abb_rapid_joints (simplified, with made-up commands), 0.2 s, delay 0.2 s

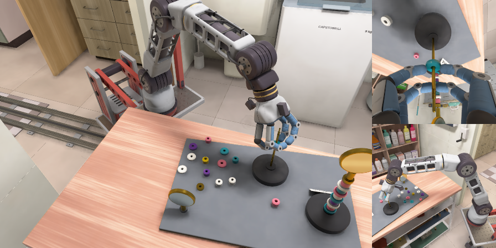R joints 4 23 73 0 53 -90, 1026 -46 1001, 50 -3 -86, 6 100 0, 22, tips 18 -20 131, 18 19 131, -18 9 127, -18 -8 128. Torso joints 166. Base. Camera 1261 -529 1607, -57 41 -71, 64 76 -7
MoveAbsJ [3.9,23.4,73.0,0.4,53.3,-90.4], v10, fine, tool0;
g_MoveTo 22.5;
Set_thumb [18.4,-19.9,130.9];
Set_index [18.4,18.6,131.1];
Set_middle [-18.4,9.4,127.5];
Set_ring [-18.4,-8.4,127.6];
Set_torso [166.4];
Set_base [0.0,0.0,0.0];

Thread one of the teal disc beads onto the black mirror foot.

MoveAbsJ [3.9,24.4,83.0,0.5,42.3,-90.6], v200, fine, tool0;
g_MoveTo 7.7;
Set_thumb [18.4,-12.3,127.4];
Set_index [18.4,6.7,125.6];
Set_middle [-18.4,5.5,125.8];
Set_ring [-18.4,-4.6,126.1];
Set_base [-0.1,-0.1,0.0];
